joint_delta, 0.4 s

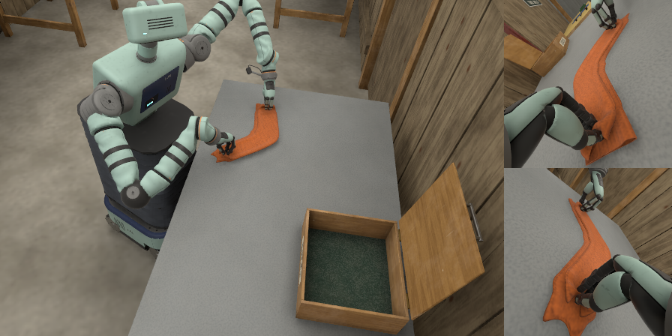R joints 66 39 -44 126 83 -91 47, 437 12 16, 2 6 -100, 42 90 6, 0, tips 12 31 105, 18 43 105, 3 43 106. L joints 43 119 -49 132 124 -20 -23, 424 317 17, 4 -4 -100, -72 69 -6, 1, tips 12 -24 105, 17 -37 104, 4 -38 106. Torso joints 120. Base. Camera 1043 -808 1049, -34 58 -74, 83 56 5

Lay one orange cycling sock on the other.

R488513513518510493501518t500487500i500516501m500512500 L523520466506557506436517t500507500i501483503m499482501
